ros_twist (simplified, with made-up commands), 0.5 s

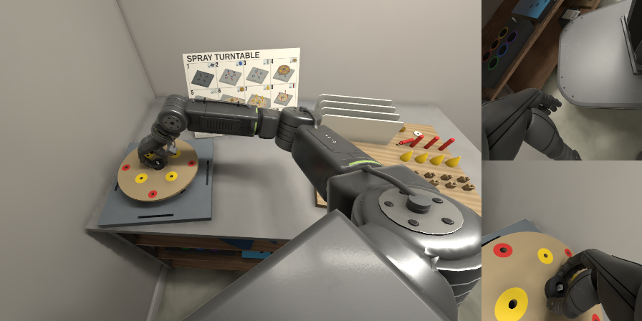R 550 -14 912, 1 0 -100, 51 86 1, 29, tips 13 18 104, 19 60 105, 5 60 105, -9 36 47, -18 35 43. L 110 258 432, -30 35 -89, -57 68 46, 81, tips 13 10 103, 18 -89 104, 3 -90 105, -11 -90 102, -24 -88 86. Base. Head -32 52. Camera 117 -40 1375, 52 -33 -79, -53 -85 0

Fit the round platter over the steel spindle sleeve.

right_twist: {linear: {x: 0.001, y: -0.001, z: -0.025}, angular: {x: 0.00, y: 0.01, z: 0.05}}
right_gripper: {position: 0.014}
right_thumb: {thumb_x: 0.000, thumb_y: 0.000, thumb_z: 0.000}
right_index: {index_x: 0.000, index_y: 0.000, index_z: 0.000}
right_middle: {middle_x: 0.000, middle_y: 0.000, middle_z: 0.000}
right_ring: {ring_x: 0.000, ring_y: 0.000, ring_z: 0.000}
right_little: {little_x: 0.000, little_y: 0.000, little_z: 0.000}
left_twist: {linear: {x: 0.000, y: 0.000, z: 0.000}, angular: {x: 0.00, y: 0.00, z: 0.00}}
left_gripper: {position: 0.081}
left_thumb: {thumb_x: 0.000, thumb_y: 0.000, thumb_z: 0.000}
left_index: {index_x: 0.000, index_y: 0.000, index_z: 0.000}
left_middle: {middle_x: 0.000, middle_y: 0.000, middle_z: 0.000}
left_ring: {ring_x: 0.000, ring_y: 0.000, ring_z: 0.000}
left_little: {little_x: 0.000, little_y: 0.000, little_z: 0.000}
cmd_vel: {linear: {x: 0.000, y: 0.000}, angular: {z: 0.000}}
head: {pan: 0.00, tilt: 0.00}
